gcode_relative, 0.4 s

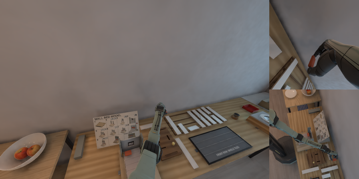R 558 -676 191, -17 -69 -71, 97 -23 -1, 33, tips 19 20 149, 20 90 150, 8 55 76, -14 52 68. Base. Head -30 33. Camera 108 -45 935, 73 -41 -55, -50 -87 0

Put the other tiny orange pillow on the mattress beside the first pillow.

G91 G1 X-31.2 Y49.1 Z19.8 A0.1 B0.2 C6.3 S17.6
